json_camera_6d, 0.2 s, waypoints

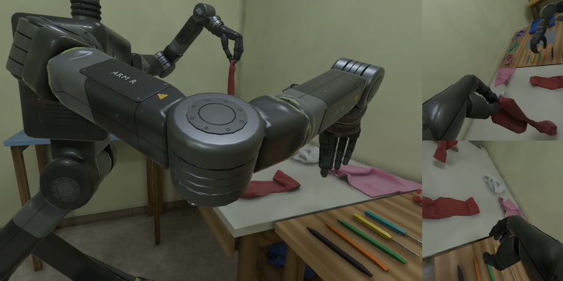R 265 62 557, -4 96 26, 42 -22 88, 37, tips 15 21 124, 21 73 125, 4 73 125, -12 73 122, -28 75 109. L 87 -314 925, 12 97 19, -91 3 42, 0, tips 16 -40 125, 22 -53 126, 8 -50 127, -13 -47 121, -27 -48 109. Base. Camera 1139, 4 -96 -26
{"right": {"position": [0.265, 0.062, 0.557], "rotation": [-0.906, -0.144, 0.397, 0.421, -0.224, 0.879], "gripper": 0.037, "thumb": [0.015, 0.021, 0.124], "index": [0.021, 0.073, 0.125], "middle": [0.004, 0.073, 0.125], "ring": [-0.012, 0.073, 0.122], "little": [-0.028, 0.075, 0.109]}, "left": {"position": [0.087, -0.314, 0.925], "rotation": [-0.402, 0.224, -0.888, -0.907, 0.035, 0.420], "gripper": 0.000, "thumb": [0.016, -0.040, 0.125], "index": [0.022, -0.053, 0.126], "middle": [0.008, -0.050, 0.127], "ring": [-0.013, -0.047, 0.121], "little": [-0.027, -0.048, 0.109]}, "base": [0.000, 0.000, 0.000]}

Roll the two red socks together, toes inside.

{"right": {"position": [0.265, 0.062, 0.557], "rotation": [-0.906, -0.144, 0.397, 0.421, -0.225, 0.879], "gripper": 0.037, "thumb": [0.015, 0.021, 0.124], "index": [0.021, 0.073, 0.125], "middle": [0.004, 0.072, 0.125], "ring": [-0.012, 0.072, 0.121], "little": [-0.027, 0.076, 0.109]}, "left": {"position": [0.083, -0.314, 0.941], "rotation": [-0.296, 0.237, -0.925, -0.946, 0.060, 0.318], "gripper": 0.000, "thumb": [0.020, -0.075, 0.107], "index": [0.019, -0.031, 0.116], "middle": [0.005, -0.039, 0.121], "ring": [-0.013, -0.047, 0.121], "little": [-0.027, -0.048, 0.109]}, "base": [0.000, 0.000, 0.000]}
